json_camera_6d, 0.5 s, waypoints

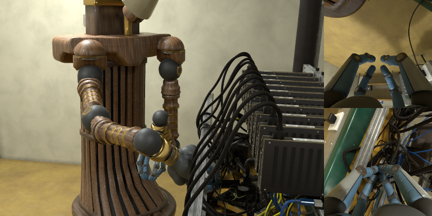R 166 235 1300, 74 48 47, 67 -47 -57, 4, tips 0 -11 179, 13 -1 179, 0 13 179, -14 2 179. L -62 319 1876, -20 95 -23, 87 28 40, 28, tips 0 24 179, 24 0 179, 0 -24 179, -24 0 179. Camera 1392, 2 -97 -25
{"right": {"position": [0.166, 0.235, 1.300], "rotation": [0.054, -0.739, 0.672, 0.675, -0.469, -0.570], "gripper": 0.004, "thumb": [0.000, -0.011, 0.179], "index": [0.013, -0.001, 0.179], "middle": [0.000, 0.013, 0.179], "ring": [-0.014, 0.002, 0.179]}, "left": {"position": [-0.062, 0.319, 1.876], "rotation": [-0.445, 0.123, 0.887, 0.873, 0.280, 0.399], "gripper": 0.028, "thumb": [0.000, 0.024, 0.179], "index": [0.024, 0.000, 0.179], "middle": [0.000, -0.024, 0.179], "ring": [-0.024, 0.000, 0.179]}}

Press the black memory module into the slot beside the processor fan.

{"right": {"position": [0.169, 0.237, 1.296], "rotation": [0.048, -0.722, 0.691, 0.671, -0.489, -0.558], "gripper": 0.000, "thumb": [0.000, -0.004, 0.176], "index": [0.007, 0.000, 0.175], "middle": [0.000, 0.005, 0.175], "ring": [-0.007, 0.000, 0.175]}, "left": {"position": [-0.062, 0.319, 1.876], "rotation": [-0.445, 0.123, 0.887, 0.873, 0.281, 0.399], "gripper": 0.028, "thumb": [0.000, 0.024, 0.179], "index": [0.024, 0.000, 0.179], "middle": [0.000, -0.024, 0.179], "ring": [-0.024, 0.000, 0.179]}}
